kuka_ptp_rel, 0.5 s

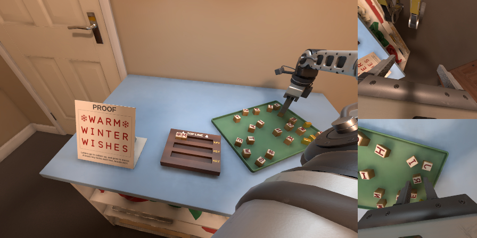R joints 32 91 -58 51 -72 71 -55, 250 -723 49, 0 0 -100, 20 -98 0, 32. L joints -21 132 46 132 -49 76 -118, 283 189 277, 0 0 -100, 0 100 0, 110. Torso joints 355. Base. Head -37 43. Camera 106 -50 473, 58 -44 -68, -61 -79 0

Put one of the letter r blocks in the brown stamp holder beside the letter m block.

R: PTP_REL {A1 -0.92, A2 -1.86, A3 -0.79, A4 -1.81, A5 0.64, A6 -1.78, A7 -0.54}
